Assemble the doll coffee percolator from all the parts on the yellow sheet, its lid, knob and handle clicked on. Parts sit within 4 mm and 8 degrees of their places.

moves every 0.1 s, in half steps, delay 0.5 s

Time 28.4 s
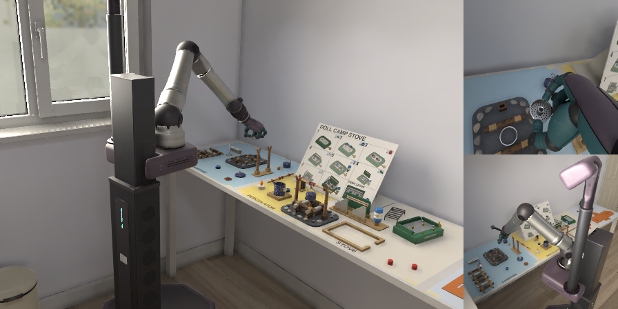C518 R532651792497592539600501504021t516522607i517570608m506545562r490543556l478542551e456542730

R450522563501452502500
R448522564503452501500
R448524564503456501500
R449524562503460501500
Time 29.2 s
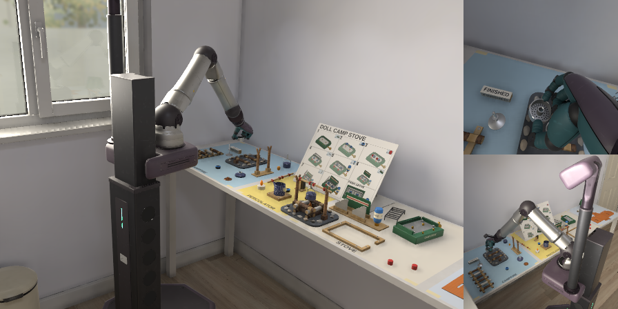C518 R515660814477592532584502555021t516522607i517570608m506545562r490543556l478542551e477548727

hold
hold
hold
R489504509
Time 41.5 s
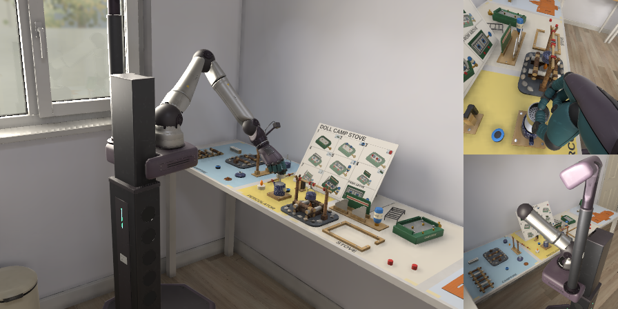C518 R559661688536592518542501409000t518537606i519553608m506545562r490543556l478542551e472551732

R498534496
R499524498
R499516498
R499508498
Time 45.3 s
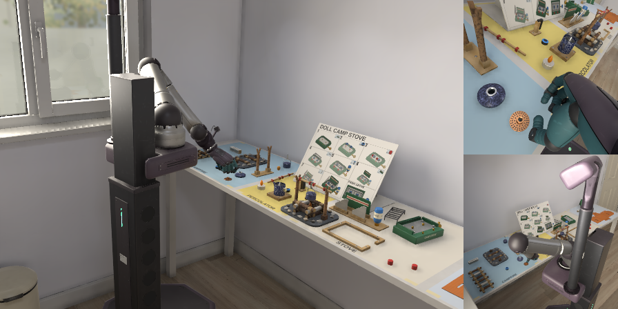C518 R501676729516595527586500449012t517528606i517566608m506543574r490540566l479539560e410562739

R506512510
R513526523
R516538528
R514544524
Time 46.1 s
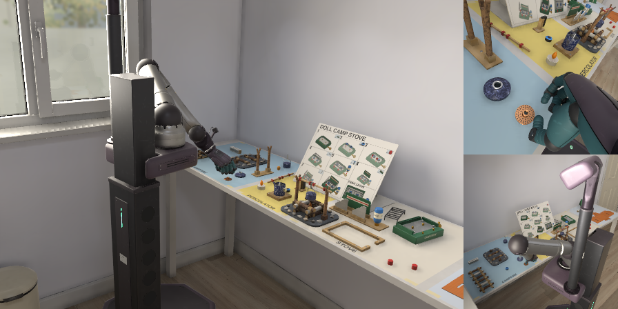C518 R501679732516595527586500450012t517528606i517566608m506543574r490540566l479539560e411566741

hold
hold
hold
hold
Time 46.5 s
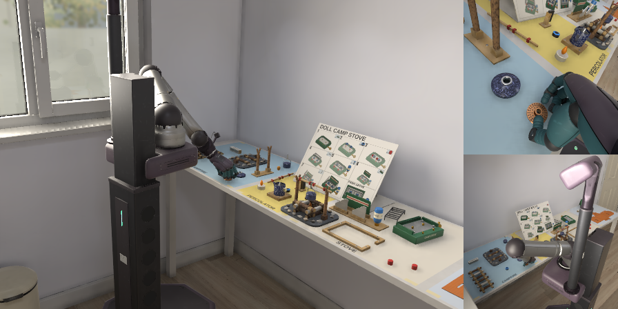C518 R503686734516595527586500449012t517528606i517566608m506543574r490540566l479539560e413572744

Rt500505500i501495500
hold
Ri500495500
Ri500495500
Ri500495500
Rt500498500i501495500
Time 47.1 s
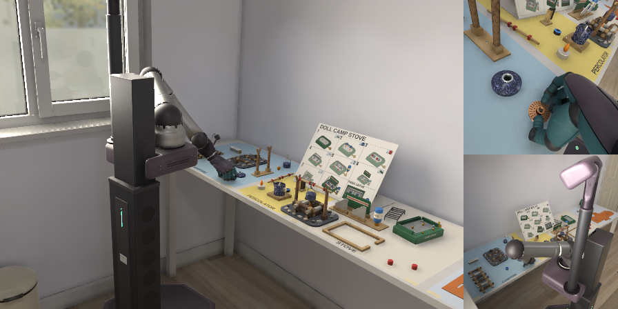C518 R503687734516595527586500450010t518529606i518565608m506543574r490540566l479539560e413573744

Rt500499499i500499499
Rt500503498i500498498m500500498r500500498l500500498
Rm500500497r500500497
Rt501505499i501497499m500500497l501500497
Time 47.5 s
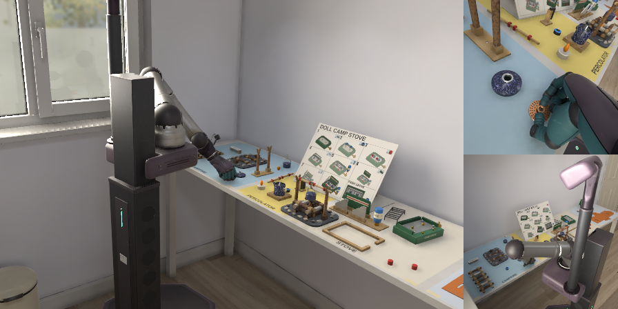C518 R503687734516595527586500449003t518533606i518559608m506543574r490540566l479539560e413573744

Rm500500497r500500497
Rt500501500i500497499m500500497r500500497l500500498
Rm500500497l500500498
Rr500501498
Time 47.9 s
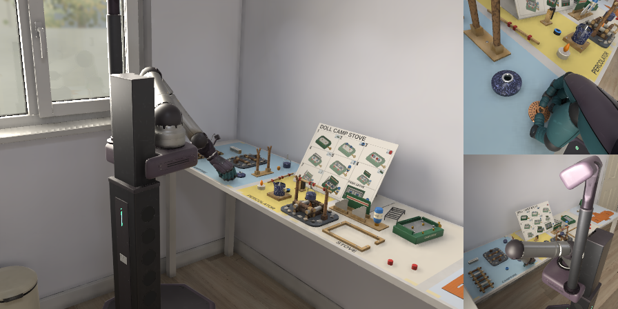C518 R503687735516595527586500450002t518533605i518558607m507543572r490540564l479539558e413573744

R501496497m500501499l500501499
R502482495
R509466490
R523450478500508500500
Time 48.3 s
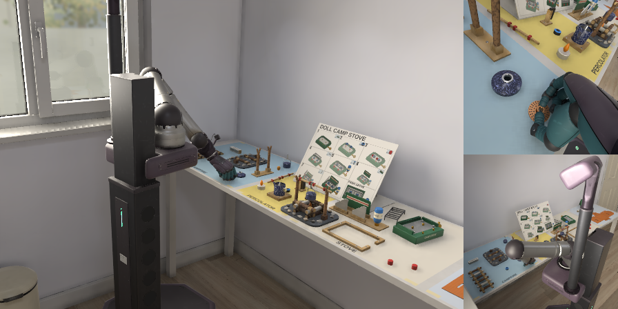C518 R503687735516595527586500450002t518534606i518558608m507543568r490540561l479540555e413573744

R541444462500516500500
R561446443500524500500
R577452430500530500500
R586458420500532500500
R591462416500534500500
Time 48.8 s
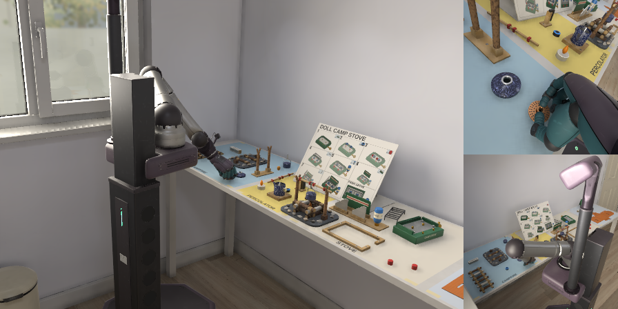C518 R504684734516595527586500449002t518534606i518558608m507544567r490541560l479540555e414568743

R592466413500534500500
R595468414500534500500
R595468414500534500500
R595468414500534500500
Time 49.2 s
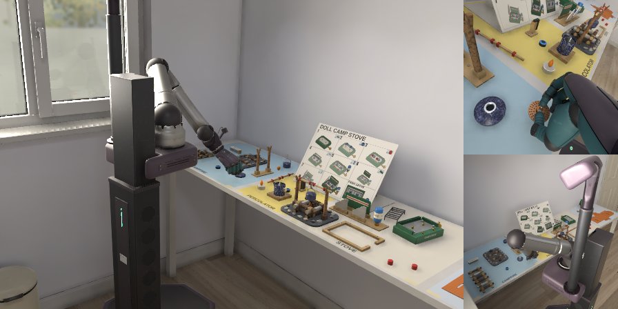C518 R513675725519595524579500438002t518534606i518558608m507544567r490541560l479540555e427560742

R593470415500534500500e605476472
R590472418499532498500e600482470
R581478424497530499500e591488469
R572484432497526499500e580494474
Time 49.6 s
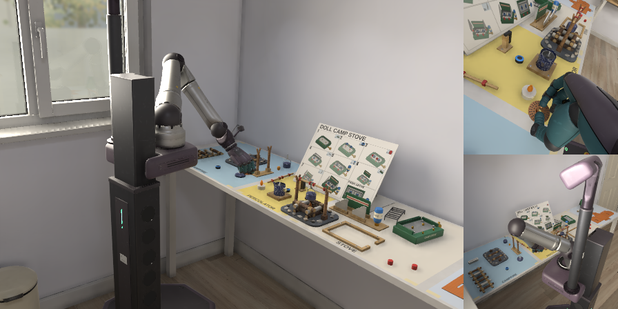C518 R528670711523595520566500425002t518534606i518558608m507544567r490541560l479540555e445554741

R561496443500518500500e570504480
R548504454e559510485
R531506470e537510491
Re520506496
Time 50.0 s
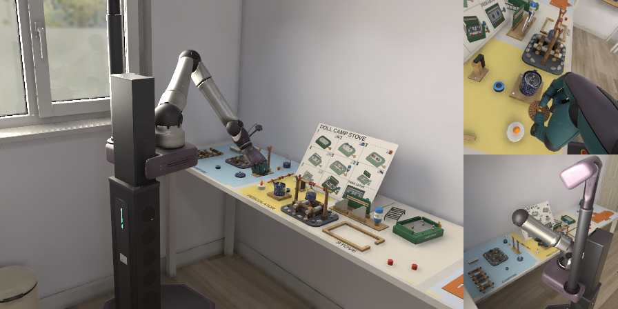C518 R543665697526595516551500414002t518534606i518558608m507544567r490541560l479540555e462551736

hold
hold
hold
R499500498
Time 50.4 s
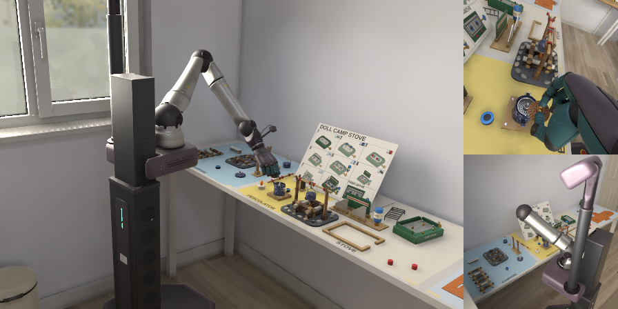C518 R553665688528595513542500409002t518534606i518558608m507544567r490541560l479540555e472551732

hold
hold
R499502498
hold
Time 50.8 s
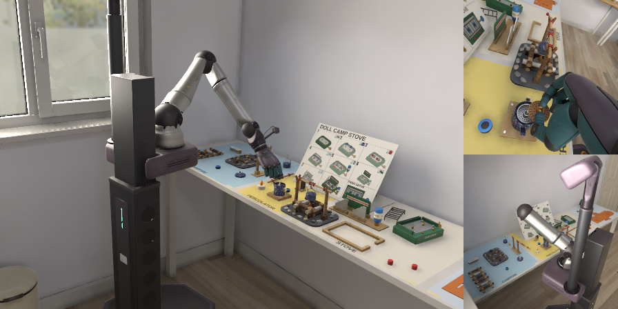C518 R554665687528595513542500409002t518534606i518558608m507544567r490541560l479540555e473552732

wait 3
R510504503
R519510505
R524516505
R521516504498500501500
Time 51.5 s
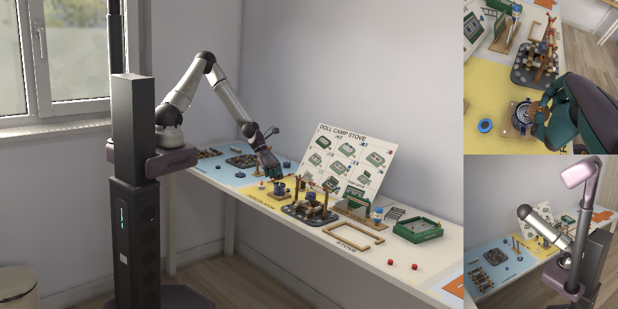C518 R554665687528595513542500409002t518534606i518558608m507544567r490541560l479540555e473552732

R514516503
R507514501
R502514499
R499516498
R499518498
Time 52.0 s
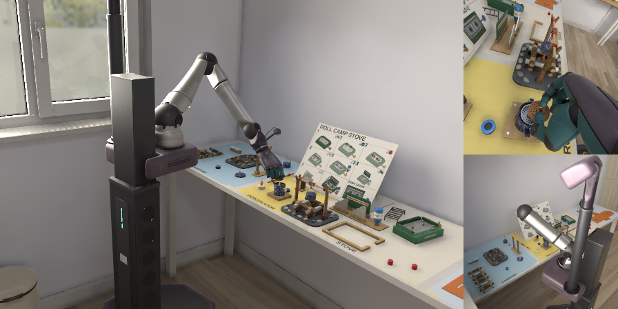C518 R557667688528595513542500409002t518534606i518558608m507544567r490541560l479540555e476554733

R499518498
R499516498
R499512498
hold
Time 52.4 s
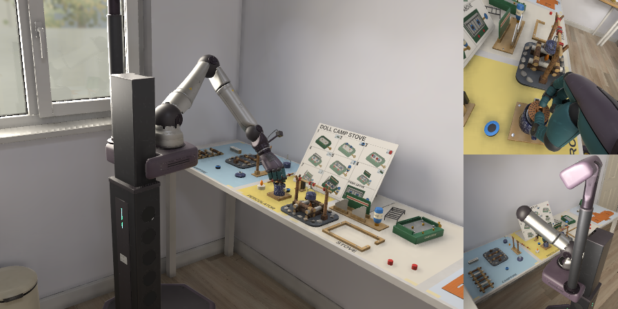C518 R558669688527595512542499409002t518534606i518558608m507544567r490541560l479540555e477557734

hold
hold
Ri501498499
R499498498t500501500i500499500
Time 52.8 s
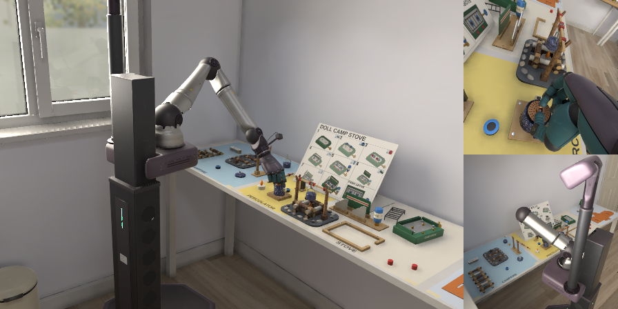C518 R558672688527596512542499409002t518534606i518558608m507544567r490541560l479540555e478559735

R499492498t500499500i500501500
R497486499t500496500i499503500
R492476507t500494500i499505500
R483468518502498499500t499491500i499510499m500500503r500500502l500500502
R466466540502490499500t499495500i499508499m500499505l500498503
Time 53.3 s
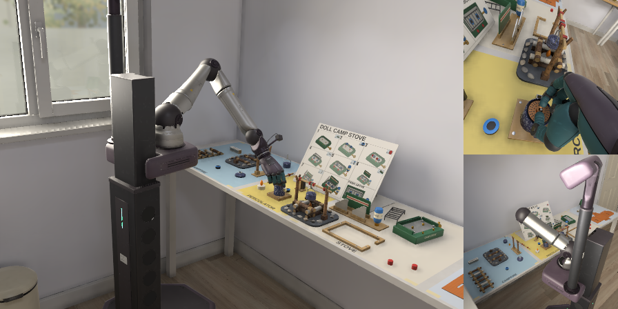C518 R558673688527595512542499409002t518534606i519558608m507544567r490541560l479540555e478560735

R448470562502480499500m500499505
R432478582500470500500i500501500m500500504r500500502l501499503
R420484595500466500500
R415488604500462500500r500500502
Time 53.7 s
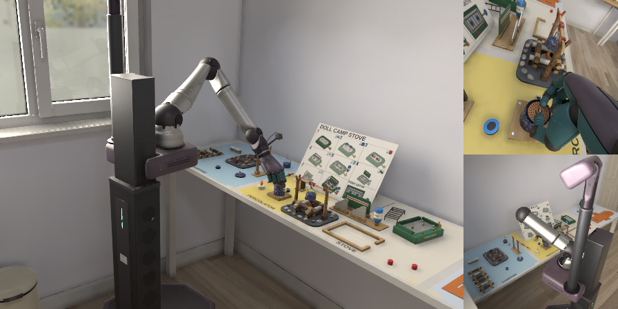C518 R558671689527595512542499409009t518529606i518562608m507544568r490541560l479540555e476557735

R412492607502462499500r499500502l500500501
R412496607502462499500
R411502605502462499500
R411512601502462499500r500499501
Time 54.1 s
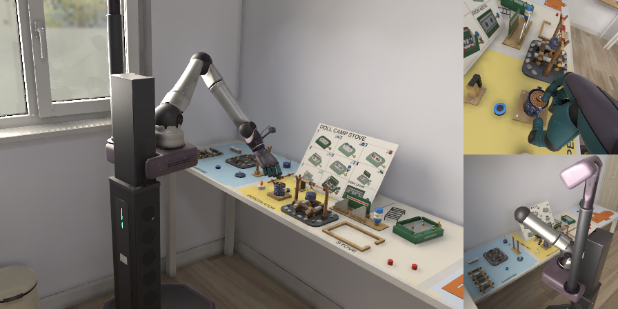C518 R550666700526595515552500415016t517525606i517569607m507543573r490541563l479539558e462553737

R414520597503462501500
R421528588503466501500
R429530576503470501500
R441532561502478499500
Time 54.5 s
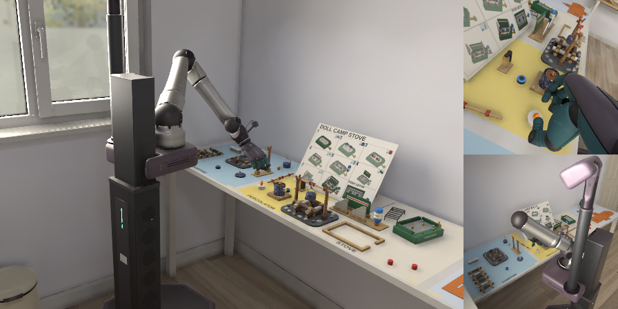C518 R534665720522595522571500429016t517525606i517569607m507544574r490541565l479539560e443552739

R452528547
R469520530500494500500
R484510515
hold
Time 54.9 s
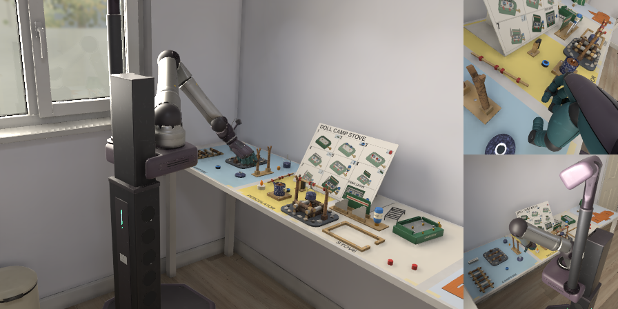C518 R522668734518595526582500443016t517525606i517569607m507544574r490540566l479539560e429555740

hold
hold
R508512510
R515526520
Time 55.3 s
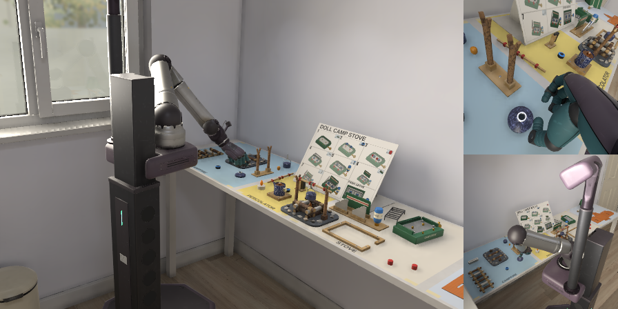C518 R515673743516595527586500449016t517525606i517569607m507544574r490540566l479539560e423559741

R517538526
R513544523
R508542514
R505536507
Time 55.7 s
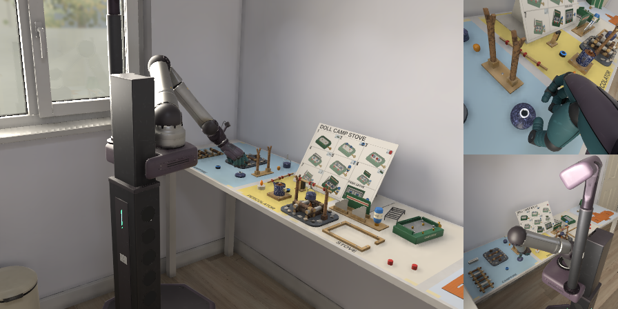C518 R515673743516595527586500450016t517525606i517569607m507544574r490540566l479539560e423559741

R503522501
hold
hold
hold
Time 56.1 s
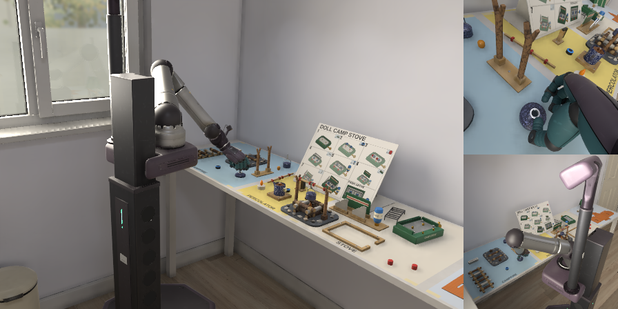C518 R517680747516595527586500450016t517525606i517569607m507544574r490540566l479539560e425566745

hold
Rt500505500i500495500
hold
hold
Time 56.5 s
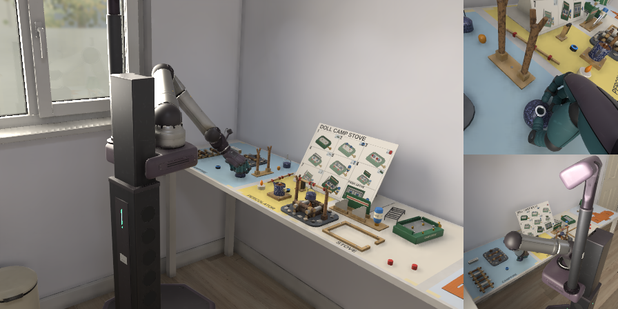C518 R517683748516595527586500450016t517525606i517569607m507544574r490540566l479539560e426569746

Ri501495500
hold
Rt500497500i500495500
Ri500495500
Ri500495500
Ri500495500
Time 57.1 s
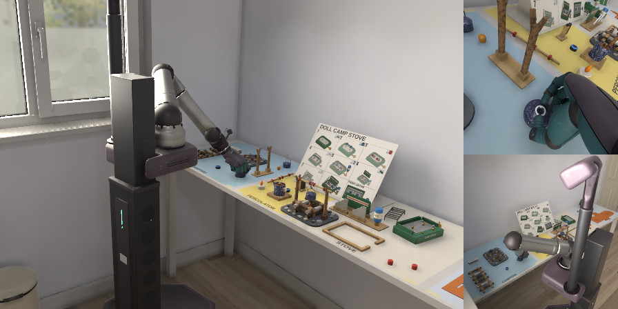C518 R517683748516595527586500450009t517530606i518564607m507544574r490540566l479539560e426569746

Ri500499500
Rt501504499i501498498m500500499l500500499
Rt501507498i501496497m500500497r500500497l501500498
Rt501509497i502493496l501500497
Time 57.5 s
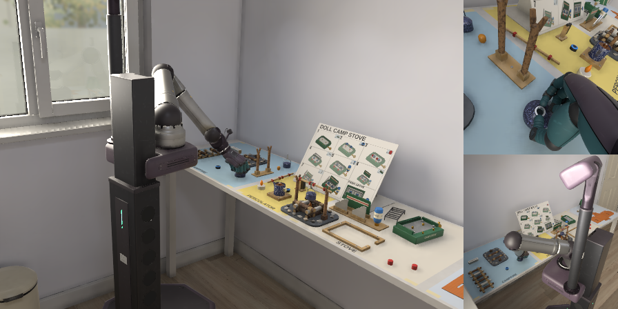C518 R517683748516595527586500450008t517528606i518558608m507544574r490540566l479539560e426569746

Rt500507497m500500497r500500497
Ri501491495m500500497r500500497l501500497
Rm500500497r500500497
Rt500505496m500500497l501500498
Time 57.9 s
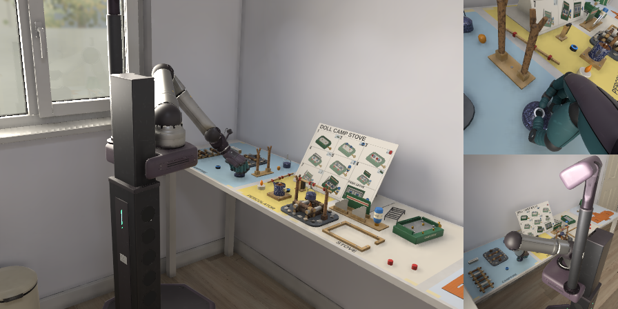C518 R517683748516595527586500450007t518529607i519558608m507544573r490540565l479539559e426569746

R500502496m500500497r500501497l500500498
hold
Rt500504496m500500497r500501497l500501498
R500498496t500506495i503488493m500500497r500501498
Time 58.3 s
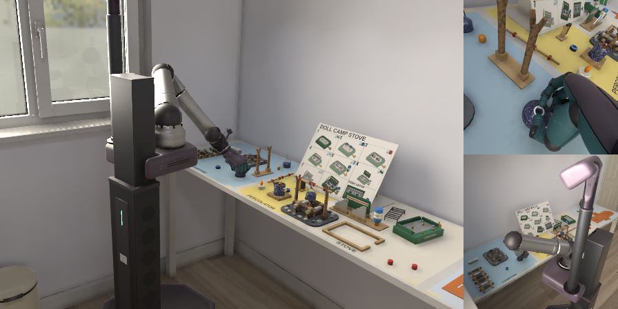C518 R517683748516595527586500450006t518531607i519559609m507544569r490540562l479539556e426569746

R501484493t501513492i504483489m500501498l500501499
R506468489t501516490i504480486r500501499l500501499
R517450472500508500500t502517490i503478485m500501499
R530444451500516500500t502518489r499501499l500501499e530444479
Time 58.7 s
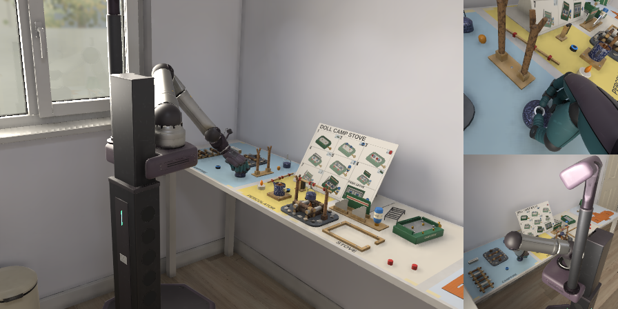C518 R517683748516595528586500450006t518531607i518559609m507544566r490541558l479539553e426569746

R546444427500524500500l500501499
R559450411500530500500
R567456399500532500500t501519487i504479486r500501499
R570460396500534500500
